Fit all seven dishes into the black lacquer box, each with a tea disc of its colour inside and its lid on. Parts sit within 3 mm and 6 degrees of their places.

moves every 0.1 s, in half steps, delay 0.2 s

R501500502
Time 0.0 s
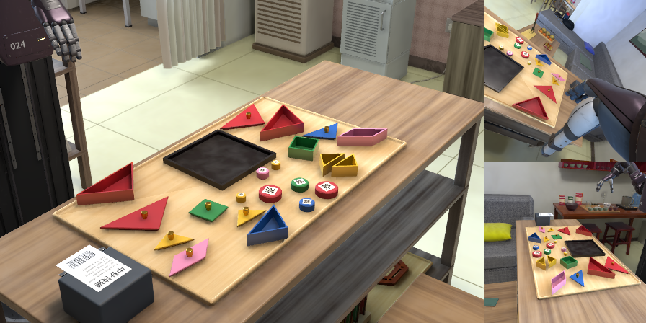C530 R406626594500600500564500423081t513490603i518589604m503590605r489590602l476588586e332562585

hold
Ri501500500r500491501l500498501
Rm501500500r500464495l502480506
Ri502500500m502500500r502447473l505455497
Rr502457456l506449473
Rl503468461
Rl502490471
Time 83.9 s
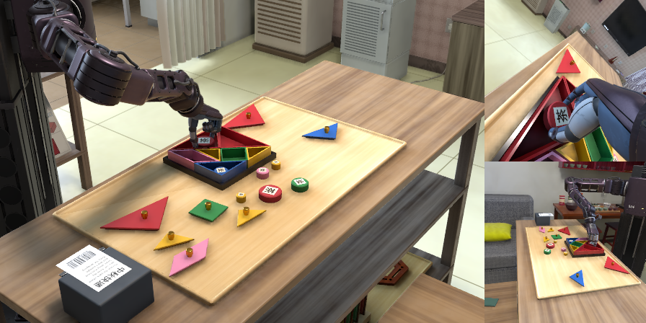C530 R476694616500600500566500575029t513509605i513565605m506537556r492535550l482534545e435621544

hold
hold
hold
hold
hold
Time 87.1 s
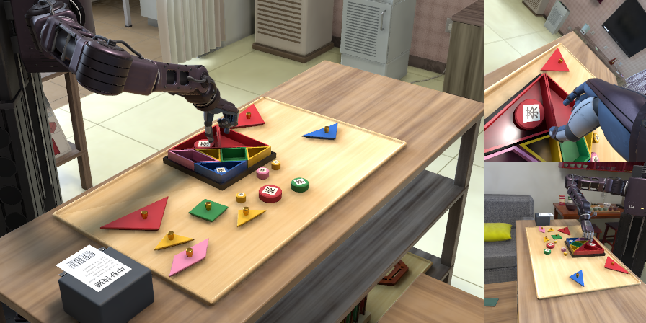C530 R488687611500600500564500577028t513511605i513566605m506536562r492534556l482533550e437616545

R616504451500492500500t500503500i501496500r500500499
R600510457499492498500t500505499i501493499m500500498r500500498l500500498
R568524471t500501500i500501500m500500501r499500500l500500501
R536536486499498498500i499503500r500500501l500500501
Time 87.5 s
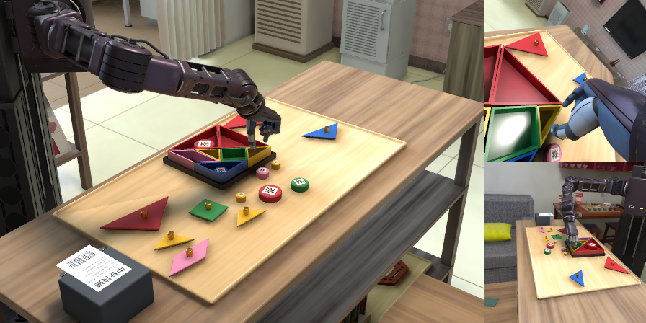C530 R510687602499600500560500580022t513515605i513563605m506536562r492534556l482533550e445618551

R511530494r500500501
hold
hold
hold
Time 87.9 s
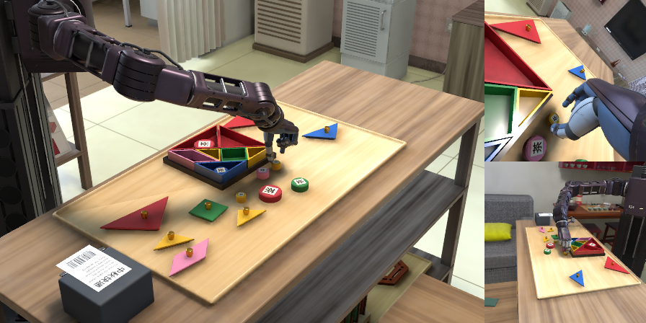C530 R520693598500600500558500582021t513516605i513563605m506536563r492534556l482533550e450625556

hold
R499512503t500506500i500495500
R499522503500498500500
R498524501i500495500
R496520502t499505500i500495500
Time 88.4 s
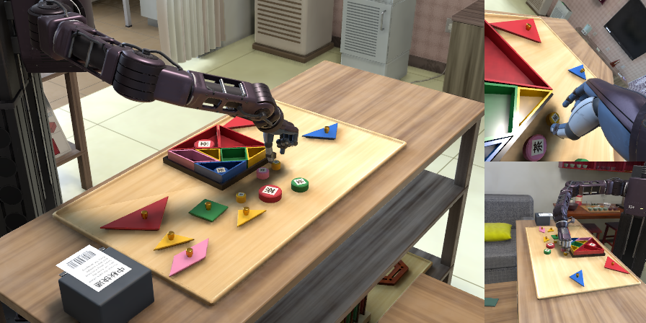C530 R519694598500600500558500581020t513517605i512562605m506536563r492534556l482533550e451625556

Ri500495500
Rt500504500i501495500
Rt500501500i500498500
Rt501505498i501494498m500500498r500500499l500500499
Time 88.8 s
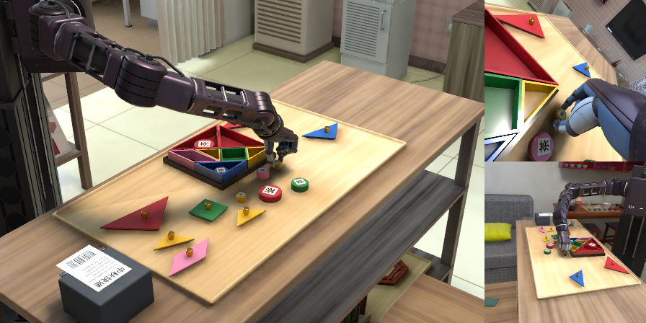C530 R519698598500600500557500582010t512523605i513556605m506536563r492534556l482533550e451628557

Rt501506498m500500497r500500497l500500498
Rt501508498i501493498
Rm500500497l500500498
R498496501m500500497r500500498l500500498
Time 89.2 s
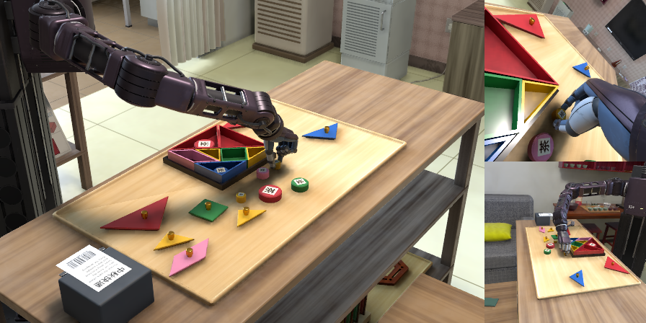C530 R519698598500600500557500582009t513524604i513554605m506536561r492534555l482533549e451628557

R498478501r500500498
R497456504e496468493
R484436508500504500500m500500498r500501498l500501498
R470430516500508500500
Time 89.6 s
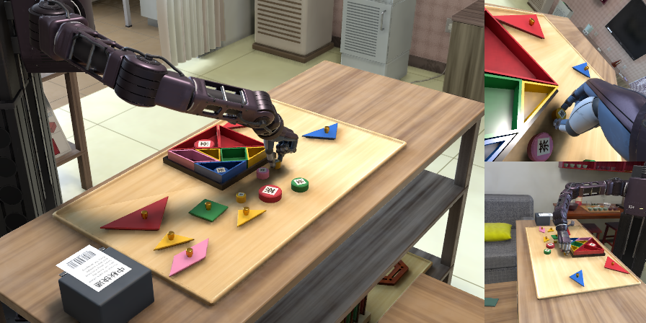C530 R519697598500600500557500582009t513524604i513554605m506537558r492534552l482533547e451627556

R451450523498512501500
R439478530500514500500
R447504528500512500500
R464516518
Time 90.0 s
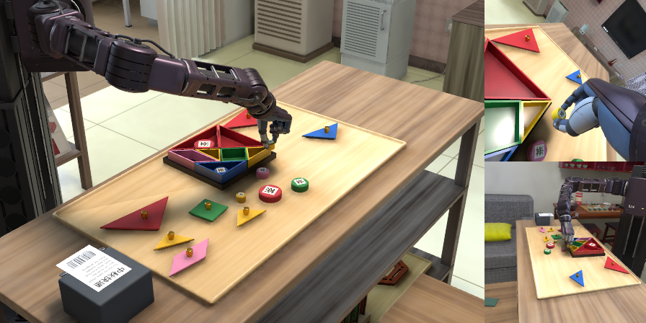C530 R516686600500600500560500580009t513524604i513554605m506537556r492534550l482534545e447618552

R484514508501502502500
hold
R497500504
hold
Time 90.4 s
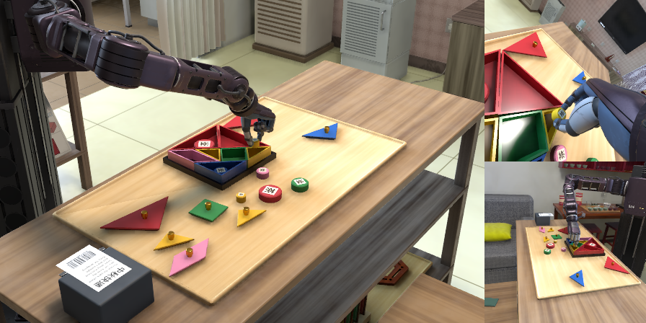C530 R507687604500600500565500576008t513524604i513554605m506537556r492534550l482534545e444616550

hold
R498508501
R497516499
R497520499
R498514501
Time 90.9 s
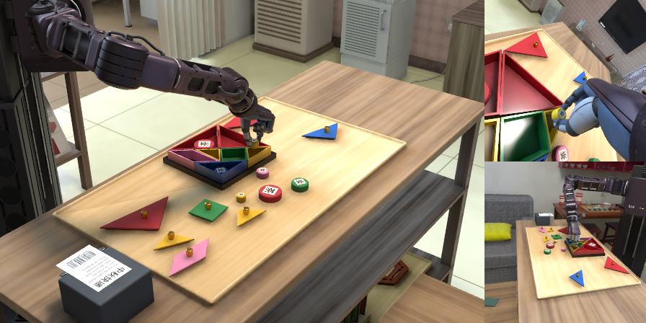C530 R506688604500600500565500576008t513524604i513554605m506537556r492534550l482534545e444616550

R499506503
R499502503
R498500501500502500500
hold
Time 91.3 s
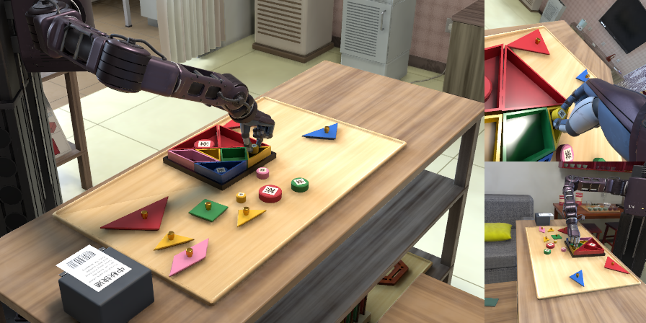C530 R506691604500600500565500576008t513524604i513554605m506537556r492534550l482534545e445617550

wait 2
R499500503t500503499i500496499
Rt500499500i500499500
Rt500498500i500502500
Rt500498500i500503500
R498500501
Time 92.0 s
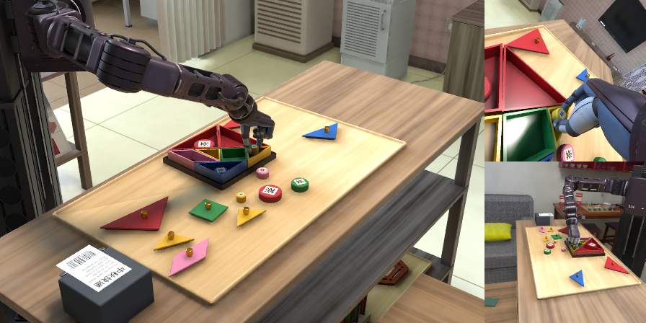C530 R506691604500600500566500575009t513524604i513555605m506537556r492534550l482534545e445618550

R498498501i500501500m500500501r500500501l500500501
R498488501m500500502r500500502
R499478503m500500503l500500501e497482499
R499480503t500499500m500500504r500499502l500500501e496488497
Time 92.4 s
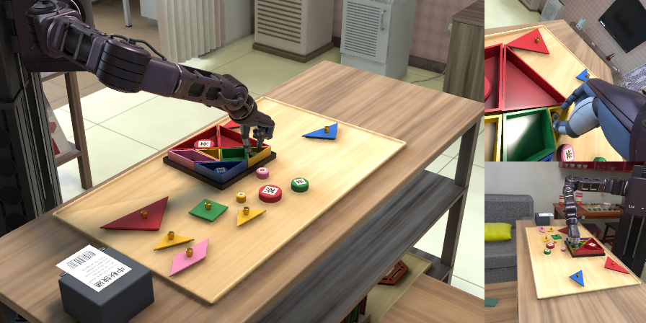C530 R506691604500600500566500575013t512522604i513557605m506537556r492534550l482534545e445618550

Rm500500502r500499502l500500501e500496500
Rm499500502r500499502l500500501
Rm499500502r500500503l501499503
hold
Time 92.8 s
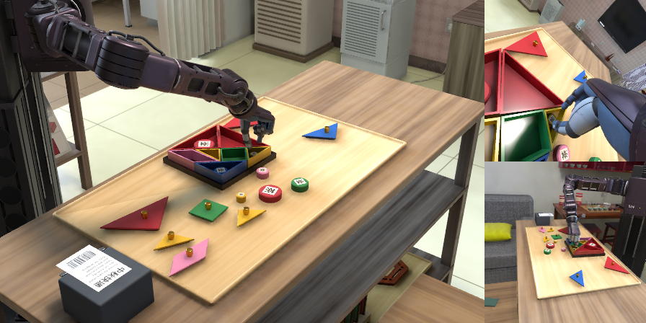C530 R506688604500600500566500575013t512521604i513557605m506536560r492534553l482534547e444616550

R505496493t500488500i500512500m500500502
R520492478499504498500t500486500i500514500
R539492457500508500500l500500501
R555496440500510500500
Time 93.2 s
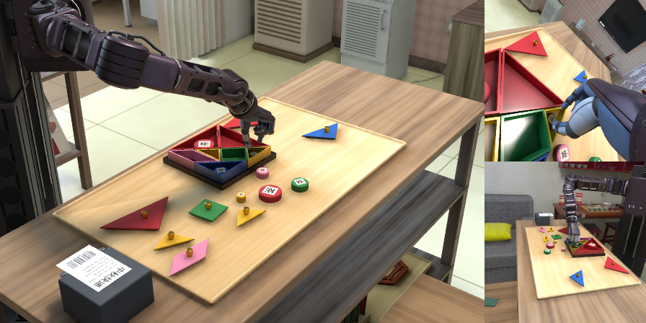C530 R507688603500600500566500575017t512519604i513560605m505536562r492533555l482533549e444616550

R568498427500512500500
R573498419499514498500
R571502420499514498500
R564510428497512499500
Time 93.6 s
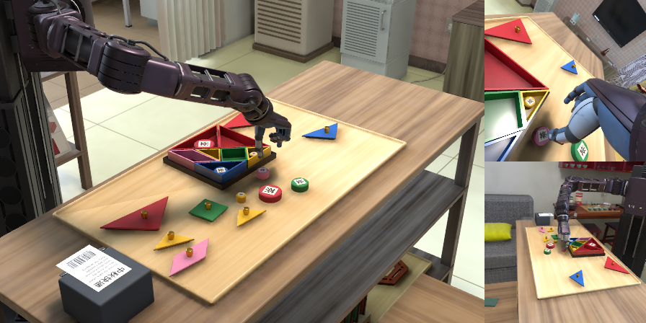C530 R517687592500600500571500571034t512507604i513571605m505536563r492534556l482533550e445619551

R548520448498508501500
R526532471499506498500
R510530488
hold
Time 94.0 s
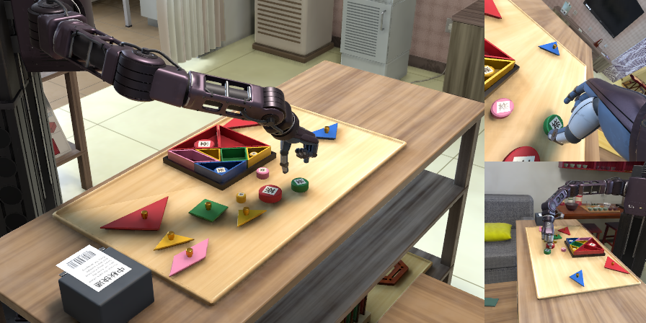C530 R530689578499600500576500565034t512507604i513571605m505536563r492534556l482533550e451625557

R500502500
hold
hold
R497510504t500506500i500495500
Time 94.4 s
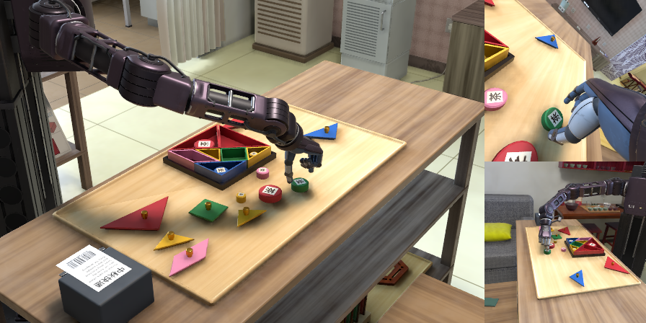C530 R532693576500600500577500564034t512507604i513571605m505536563r492534556l482533550e452629559

R496522502
R498524501t500506500i500495500
R498518501t500504500i500495500e508506507
R498510501t500504500i500495500e505500504
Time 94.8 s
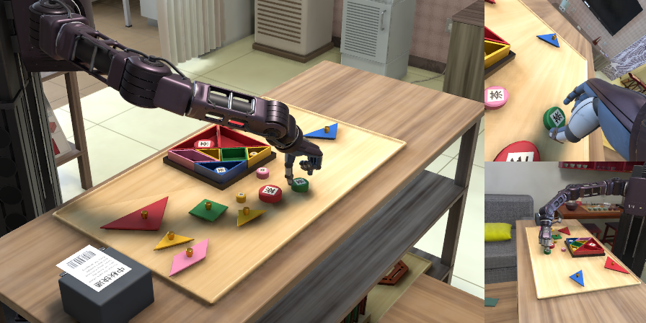C530 R532696576500600500577500564028t512511604i513568605m505536563r492534556l482533550e453630559

R498502501500500500500t500504500i500495500
Rt500504500i500495500
Rt500501500i500499500
Rt500505499i500494499m500500498r500500499l500500499
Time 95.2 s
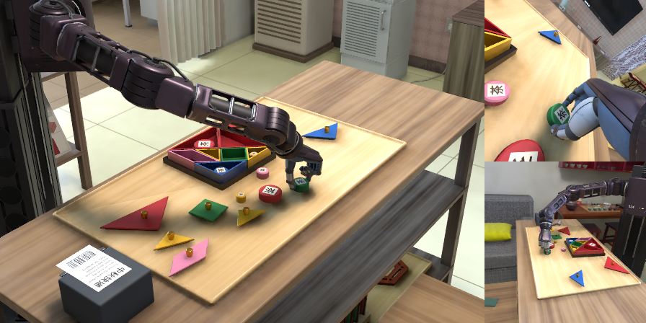C530 R532698576500600500577500564022t512515604i513563605m505536563r492534556l482533550e453631560

Rm500500497r500500497l500500498
Rt501506499i501493499
R499494503m500500497l500500498
R499472503m500500497r500500498l500500498
R496448505t500506499r500500498
R476430515500498500500m500500498l500500498
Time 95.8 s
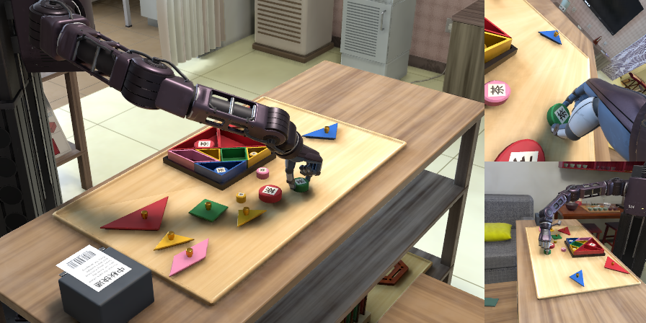C530 R532698576500600500577500564020t513516604i513561605m505536559r492534553l482533548e454631560

R453432531500494500500
R426454548500490500500m500501499r500501499l500501499
R406480562500488500500
R396496569500488500500
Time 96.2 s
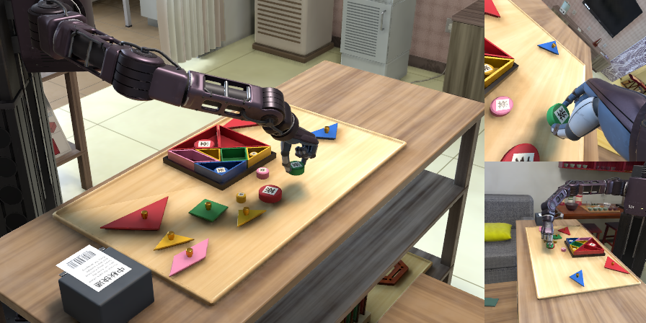C530 R529688577500600500576500565020t513516604i513561605m505536557r492533551l482533546e449623554

R396498569501488502500e453474470
R401498565501488502500e460476476
R413502558501488502500e471482483
R437510544e480500488
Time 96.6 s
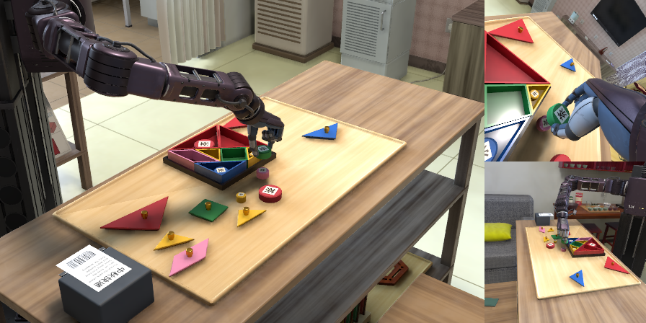C530 R511684589501600500571500570020t513516604i513561605m505537556r492534550l482534545e438617546

R460518527501494502500e490512494
R480516513
R492508506
hold
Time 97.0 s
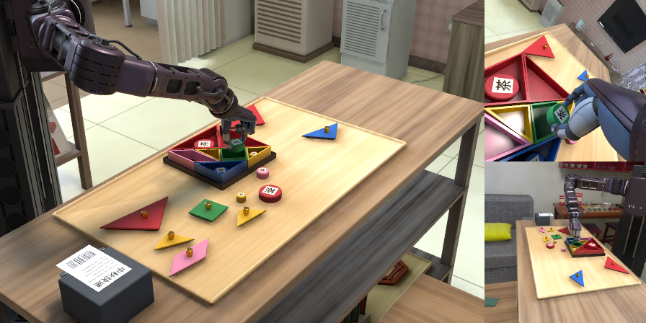C530 R496685599500600500567500575020t513516604i513561605m505537556r492534550l482534545e434616543

hold
R499516503
R498532501
R498538501
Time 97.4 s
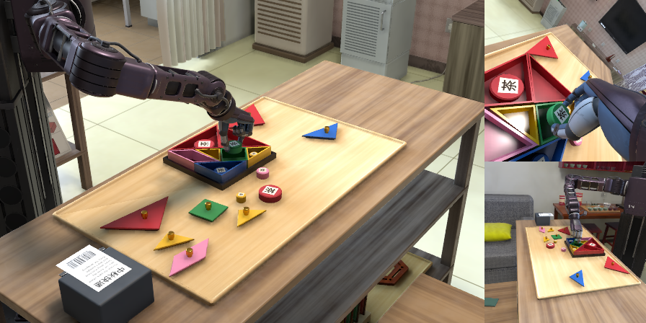C530 R495687600500600500566500576020t513516604i513561605m505537556r492534550l482534545e434616543

R498532501
R498518501
hold
hold
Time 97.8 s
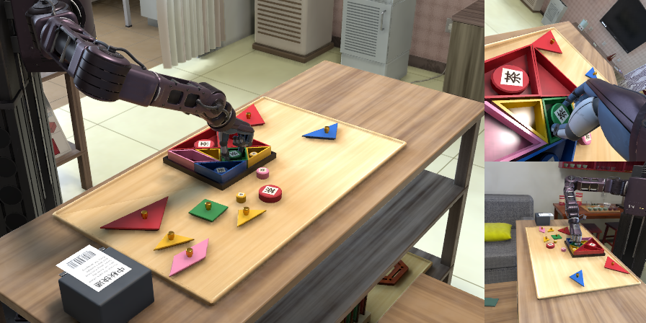C530 R494694600499600500566500576020t513516604i513561605m505537556r492534550l482534545e435619544

R499500503t500504499i500495499
R499502503t500501500i500498500
Rt500499500i500501500
Rt500498500i500503500
hold
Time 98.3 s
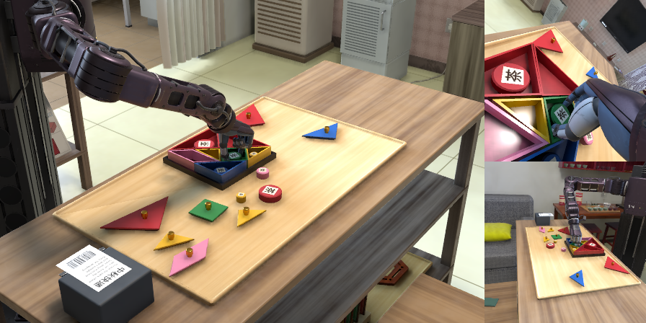C530 R494695600500600500566500576021t512516604i513561605m505537556r492534550l482534545e436619544

R499496503
R499484503
R499470503m500500501r500500501l500500501
R498466501m500499504r500500502
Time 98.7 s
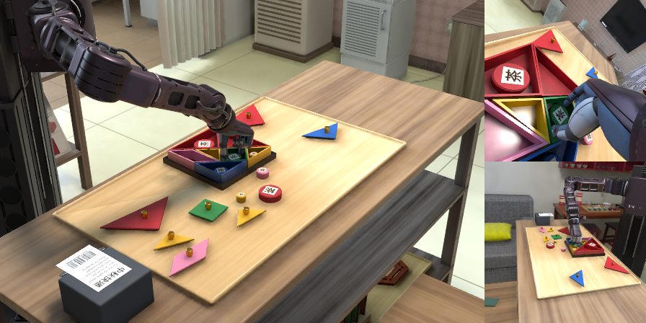C530 R494695600500600500566500576024t512514604i513564605m505537556r492534550l482534545e436619544

R498470501m500500504r500499503l500500501
R498480501m500500504l500500501
Rm500500503r500500503l500499503
hold
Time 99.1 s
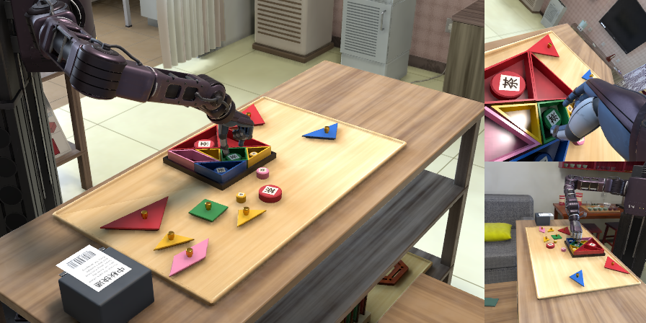C530 R494688600500600500566500575024t512514604i513564605m505537560r492534553l482534546e434617543

Rl501499503
hold
R499488503
R499466503
R499452503
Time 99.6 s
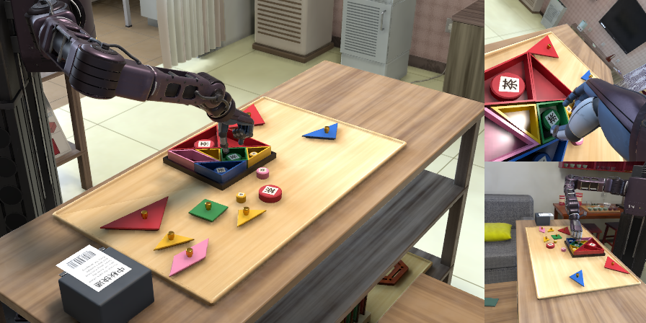C530 R494688600500600500566500576024t512514604i513564605m505536562r492534555l482533550e434617543

R498452501
R499464503
R499482503
hold
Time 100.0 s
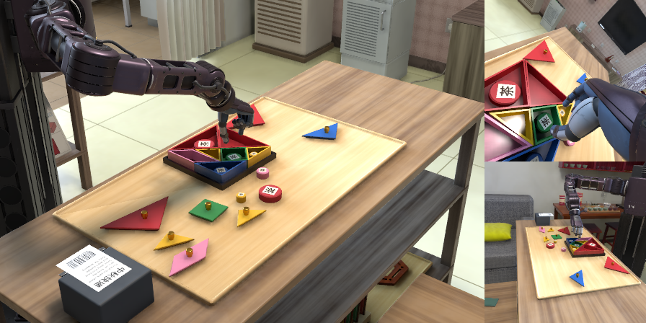C530 R494681600500600500566500575024t512514604i513564605m505536562r492534555l482533550e432615542

hold
B500501499
B501504493
R499498503 B504509483
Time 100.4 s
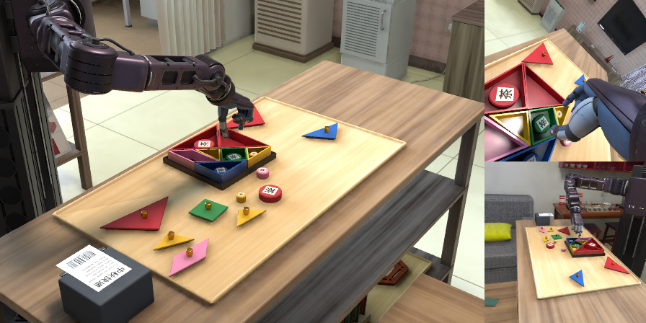C530 R494678600500600500566500576024t512514604i513564605m505536562r492534555l482533550e431614542

B506516470
B509522458
B511527447
B513532439
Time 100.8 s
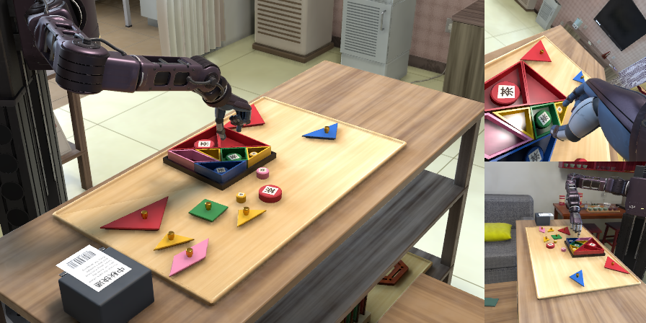C530 R493678598500600500569500572024t512514604i513564605m505536562r492534555l482533550e427614543

B514536432
B516537428
B517539424
B517539424
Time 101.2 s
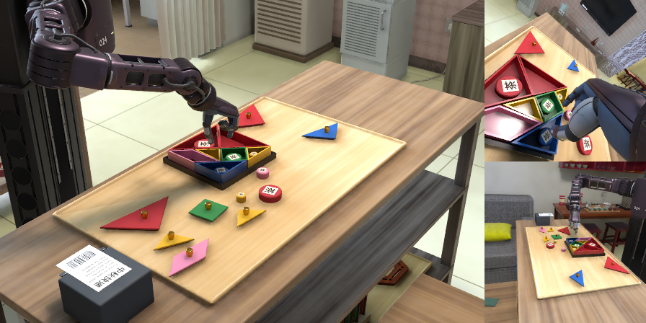C530 R486678591500600500583500556024t512514604i513564605m505536562r492534555l482533550e413614549

B516538426
B515536431
B514533436
B513530443
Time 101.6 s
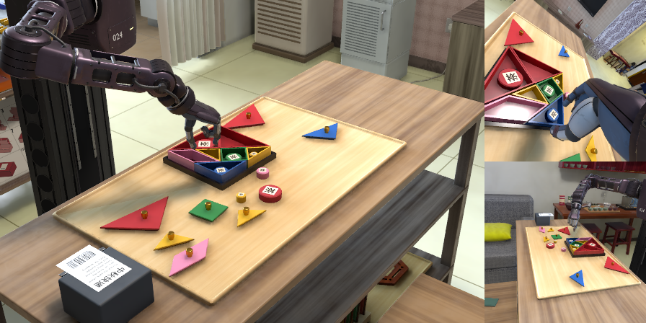C530 R477678584500600500593500536024t512514604i513564605m505536562r492534555l482533550e396614561

B510525452
B507519463
B505513475
B503506488
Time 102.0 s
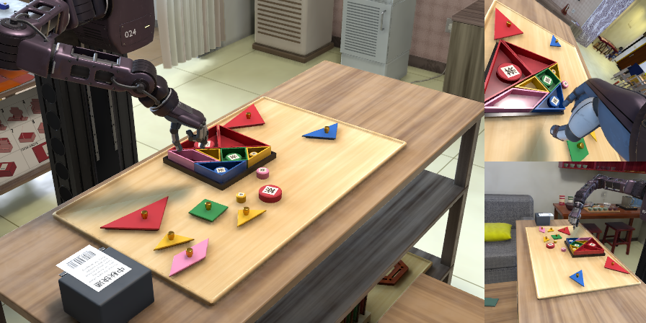C530 R471678581500600500598500520024t512514604i513564605m505536562r492534555l482533550e385614572

hold
hold
hold
hold
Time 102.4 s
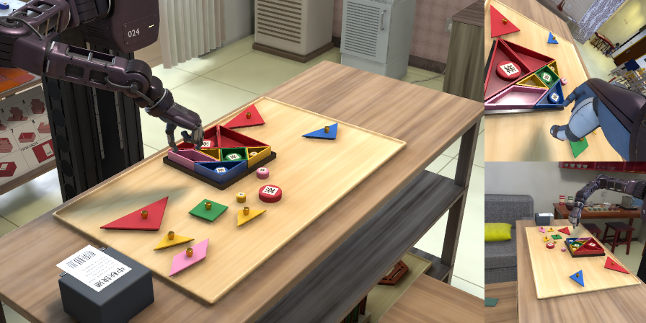C530 R469678580500600501599500517024t512514604i513564605m505536562r492534555l482533550e383614575

hold
hold
hold
R524500494500508500500t500493500i500508500
R552500487500516500500t500490500i500511500
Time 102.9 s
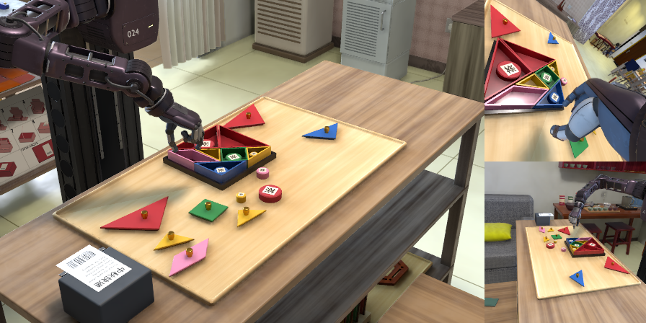C530 R469678580500600500599500517024t512514604i513564605m505536562r492534555l482533550e383614575

R582500480500526500500i500509500
R599498474498532501500
R610498470497536499500e606486499
R616500467497538499500
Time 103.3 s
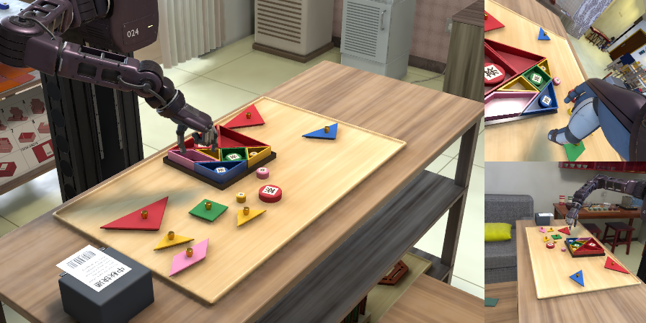C530 R478678578500600501600500507037t512506604i513574605m505536562r492534555l482533550e392613574

R616506467499538498500
R612520469499538498500
R588544475497530499500
R563562483497522499500
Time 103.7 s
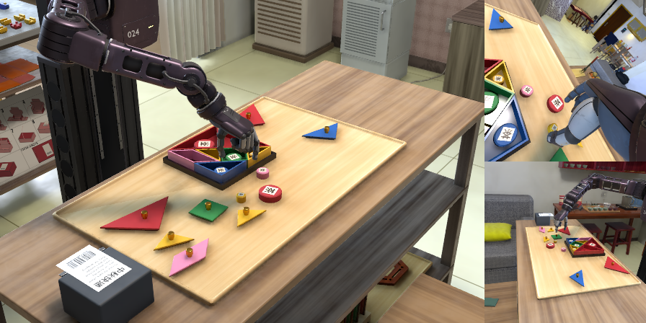C530 R500679571499600501598501482039t512504604i513575605m505537562r492534555l482533550e414612575

R533564490e548538518
R513552495499506498500e526530511
R502530499e512516505
hold
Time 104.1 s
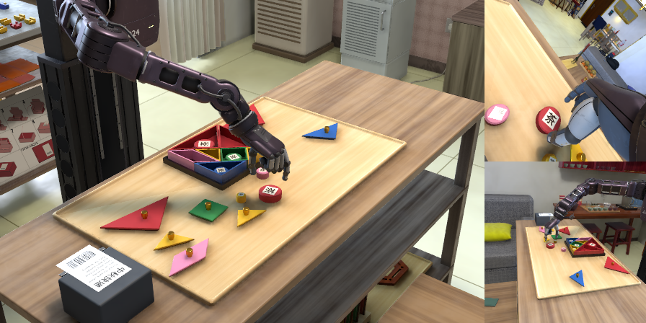C530 R514689567500600500594501466039t512504604i513575605m505537562r492534555l482533550e430620580

hold
hold
hold
hold
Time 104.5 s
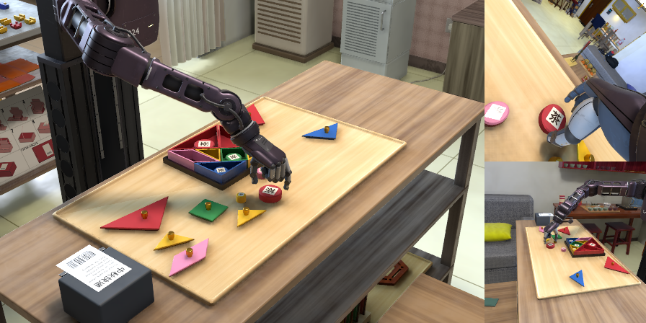C530 R515693567500600500594500465039t512504604i513575605m505537562r492534555l482533550e432622581

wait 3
R499508503
R499518503
R499524503
R499520503
R499512503
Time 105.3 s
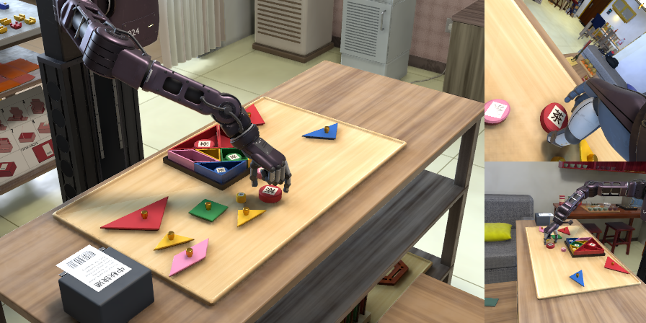C530 R515695567500600500594500465039t512504604i513575605m505537562r492534555l482533550e432623581

hold
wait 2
Rt500507500i500495500
hold
hold
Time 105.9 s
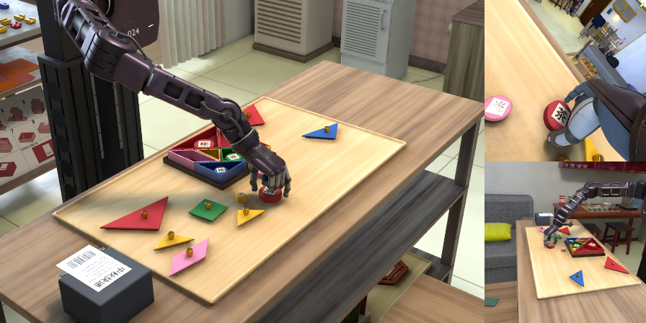C530 R515698567500600500594500465039t512504604i513575605m505537562r492534555l482533550e433625581

Rt500504500i500495500
Rt500504500i500495500
Ri500499500
Ri500497500l500500499
Rt501505500i501494500m500500498r499500498l500500498
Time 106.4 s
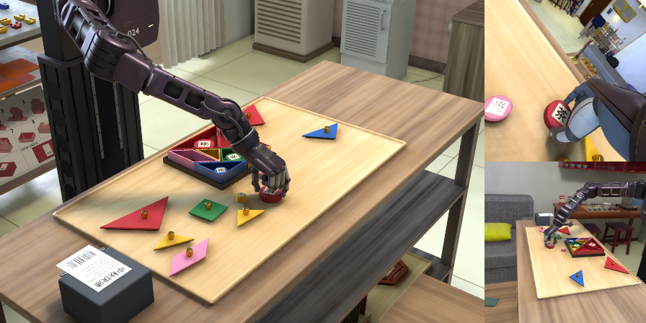C530 R515698567500600500594500465029t512511604i513569605m505537562r492534555l482533550e433625581

R499482503m500500497
R499454503t501506500i501493500r500500498l500500498
R493434522500504500500i500494499m500500497r500500498l500500498
R478432557500510500500t500507499r500500498
R465448593498518501500m500500497r500500498l500500498
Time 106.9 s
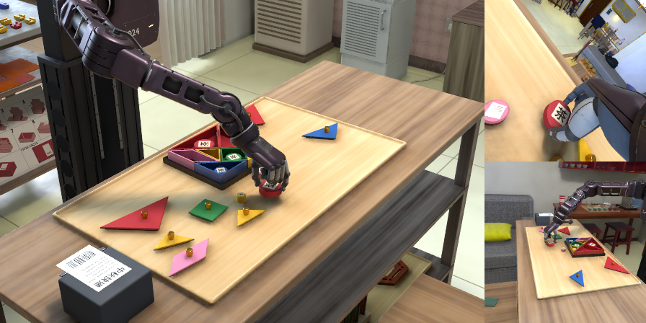C530 R515694566500600500594500465028t513511604i513568606m505537559r491534553l482533548e432623580

R453474614498522501500e478472493
R451492627500526500500
R448500630501528502500t500506500r500501499l500501499
R449500628501526502500
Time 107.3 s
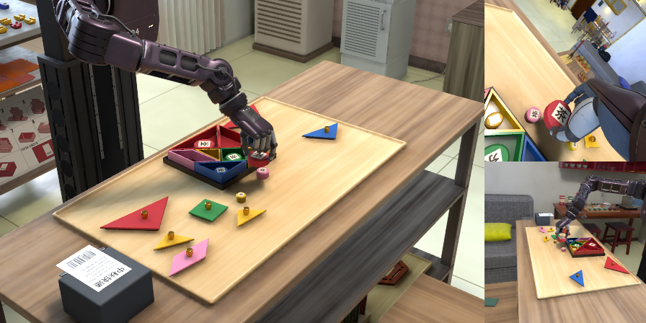C530 R507684585500600499589500454028t513512604i513568605m505537556r492534551l482533546e426615578

R451500622500524500500e542496516
R459506603500520500500e557484527
R472516576501516502500e554480526
R482520543e538488521
